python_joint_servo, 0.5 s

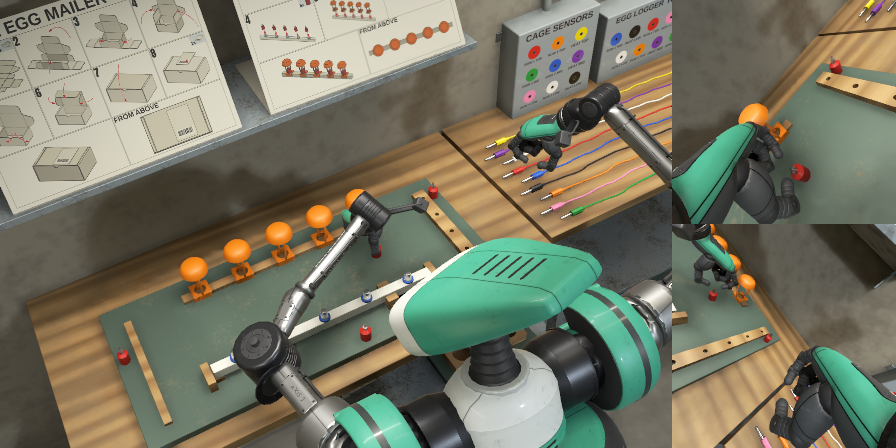R joints 118 84 -72 99 102 -80 -8, 531 -397 183, 1 1 -100, 90 43 1, 10, tips 17 30 106, 18 65 108, 6 44 74, -10 40 66, -21 39 60. L joints 100 15 -73 86 52 -81 50, 624 -61 60, 0 1 -100, -96 29 0, 16, tips 17 -25 106, 17 -69 108, 6 -44 74, -10 -40 66, -22 -39 60. Torso joints 111. Base. Camera -423 447 1306, 65 -27 -71, -46 -88 -9
right.servo_j([2.057, 1.475, -1.260, 1.727, 1.776, -1.390, -0.144])
right.gripper.move(0.010)
right.move_thumb(0.017, 0.030, 0.106)
right.move_index(0.018, 0.065, 0.108)
right.move_middle(0.006, 0.044, 0.074)
right.move_ring(-0.010, 0.040, 0.066)
right.move_little(-0.021, 0.039, 0.060)
left.servo_j([1.751, 0.261, -1.266, 1.507, 0.909, -1.418, 0.877])
left.gripper.move(0.016)
left.move_thumb(0.017, -0.025, 0.106)
left.move_index(0.017, -0.069, 0.108)
left.move_middle(0.006, -0.044, 0.074)
left.move_ring(-0.010, -0.040, 0.066)
left.move_little(-0.022, -0.039, 0.060)
torso.move(0.111)
base.move(0.000, 0.000, 0.000)

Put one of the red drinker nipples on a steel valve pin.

right.move_index(0.018, 0.064, 0.108)
right.move_ring(-0.010, 0.040, 0.065)
left.servo_j([1.694, 0.263, -1.298, 1.523, 0.854, -1.379, 0.908])
left.move_middle(0.006, -0.043, 0.074)
left.move_little(-0.021, -0.039, 0.059)
